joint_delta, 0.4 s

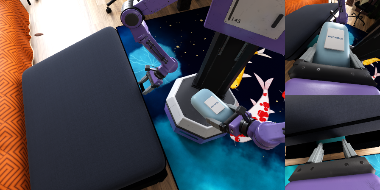R joints 48 50 48 103 -32 95 131, 274 -359 539, 48 -48 -74, -71 -71 0, 60. L joints 93 39 52 102 -8 -48 86, 384 25 793, -35 -74 -58, -90 43 0, 88. Torso joints 698. Camera 846 -102 1592, -44 -20 -88, -44 90 2

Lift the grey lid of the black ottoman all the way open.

R459455512420513470533490 L489500505493497498497490 T533
